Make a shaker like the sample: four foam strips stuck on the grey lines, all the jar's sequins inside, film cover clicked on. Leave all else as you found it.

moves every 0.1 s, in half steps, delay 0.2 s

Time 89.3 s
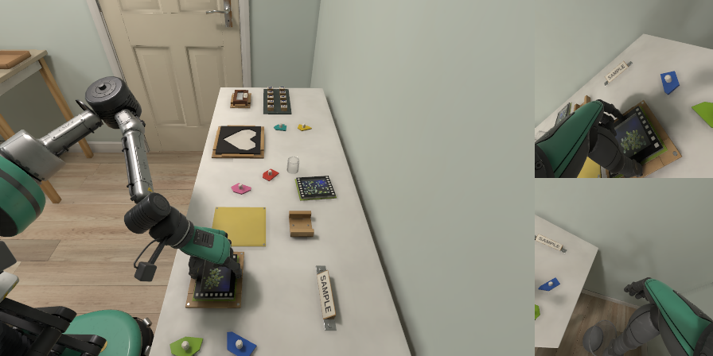C543 R461593251500600499595500470096t515488623i521606624m504606625r487607622l472604602e392582197 L474649329500600500400500498057t515504625i515406625m506457571r490460563l478461557e410584404

Lt500499500i500501500
Lt500501500i500499500
Lt500501500
Lt500502500i500498500
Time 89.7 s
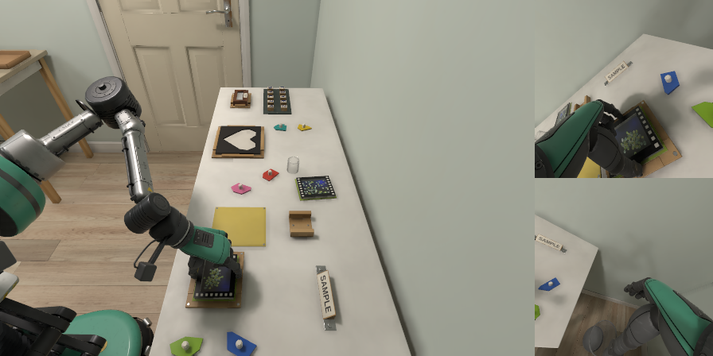C543 R461593251500600499595500470096t515488623i521606624m504606625r487607622l472604602e392582197 L474649329500600500400500498058t515504624i515406625m506457571r490460563l478461557e410584404

Lt500502500i500497500
Lt500504500i500496500
Li500497500
hold
Li500497500m500500502r500500501l500500501
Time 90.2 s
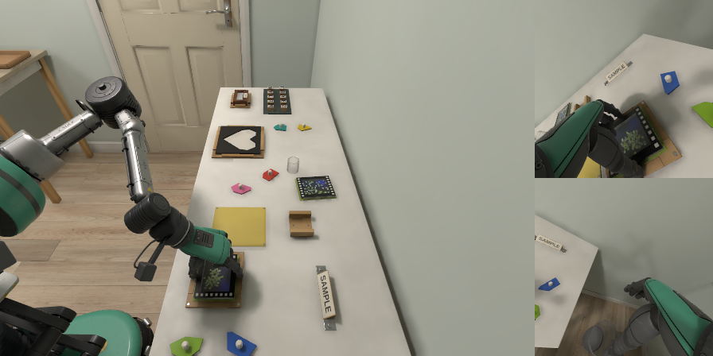C543 R461593251500600499595500469096t515488623i521606624m504606625r487607622l472604602e392582197 L475649329500600500400500498066t515509624i515400625m506457571r490460563l478461557e410584404

Lt500498501i500498500m500500503r500500502
L500496500
L500492500l501500501
L500486500m500500501r500500501
L497482501
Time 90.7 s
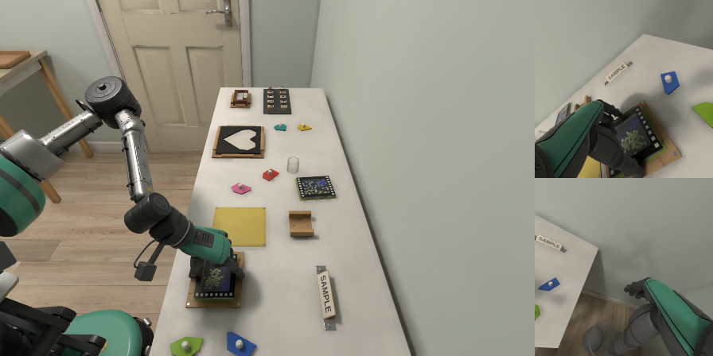C543 R461593251500600499595500470096t515488623i521606624m504606625r487607622l472604602e392582197 L475648329500600500400500498065t515508624i515398625m506457573r490460565l478461558e410584404

L497484501
L500488500
hold
L500496500
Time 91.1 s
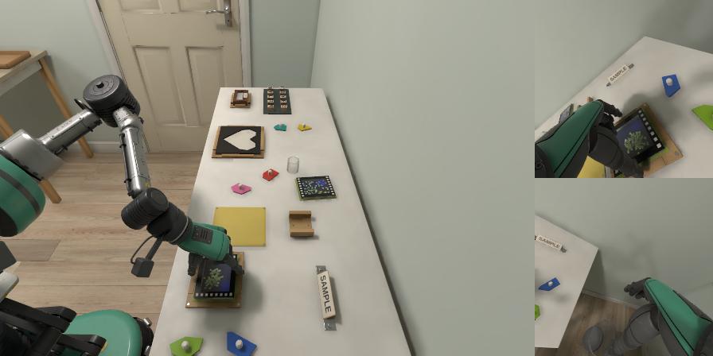C543 R461593251500600499595500469096t515488623i521606624m504606625r487607622l472604602e392582197 L474645330500600500400500498065t515507624i515398625m506457574r490460566l479461559e410583404

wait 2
Lt500499500i500504501
Lt500493500i500509501
Lt500489500i500513500
Lt500489500i500510500
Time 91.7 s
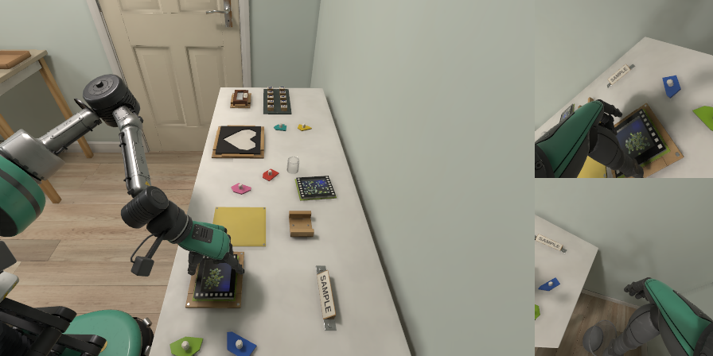C543 R461593251500600499595500469096t515488623i521606624m504606625r487607622l472604602e392582197 L474645330500600500400500498064t515507625i515399625m506457574r490460566l479461559e410583404

Lt500490500i500508500
Lt500492500i501507500
Lt500501500i500499500
Lt500501500i500499500
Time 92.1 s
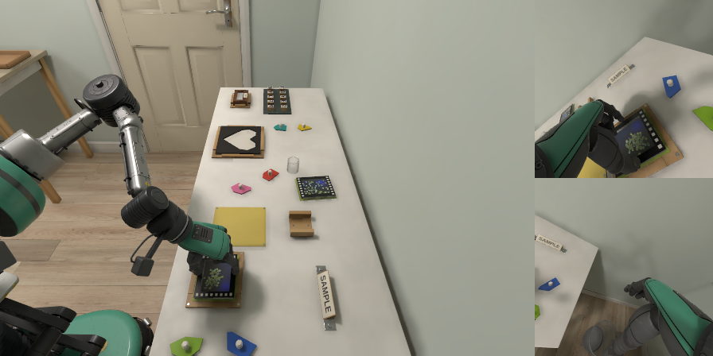C543 R461593251500600499595500469096t515488623i521606624m504606625r487607622l472604602e392582197 L474645330500600500400500498044t515494625i515413626m506457574r490460566l479461559e410583404

Lt501485499i501514499m500500498r500500498l500500499
L498500499t500501500i500500499m500499500r500500501l500500501
L497502501t500498500i500502500r500500501l500500501
L497504501t499506500i499493500m500500501r500500501
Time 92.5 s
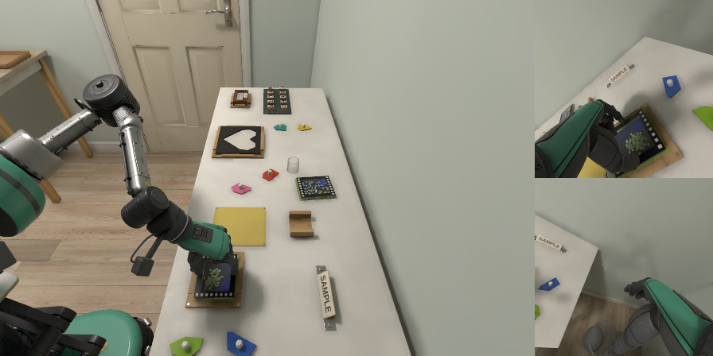C543 R461593251500600499595500469096t515488623i521606624m504606625r487607622l472604602e392582197 L474645330500600500400500498037t515489625i515418626m506457574r490460566l479461559e410583404

L499504502
L499506502i500498500
L499506502
L500504500
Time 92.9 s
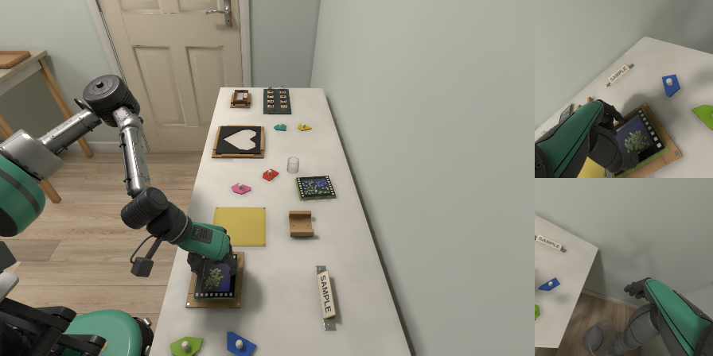C543 R461593251500600499595500470096t515488623i521606624m504606625r487607622l472604602e392582197 L474645330500600500400500498038t515490625i515417625m506456574r490460566l479461560e410583404

L500506500
Lt501500500
hold
hold
